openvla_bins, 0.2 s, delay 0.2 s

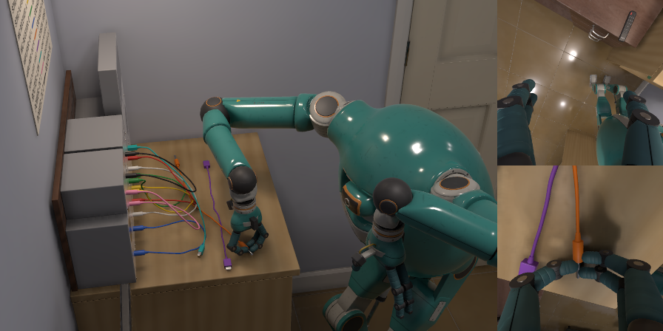R 0 232 1910, 7 83 55, 80 -37 46, 1, tips 0 -11 129, 12 10 130, -12 5 130. L 269 249 1441, 1 81 58, -53 -49 69, 126, tips 0 75 145, 12 -74 147, -12 -74 147. Base. Camera 1305, -1 -81 -58

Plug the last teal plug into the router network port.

128 128 128 128 128 128 55 128 126 128 128 129 128 128 129 127 128 128 128 128 128 128 255 128 128 128 128 128 128 128 128 128 128 128 128
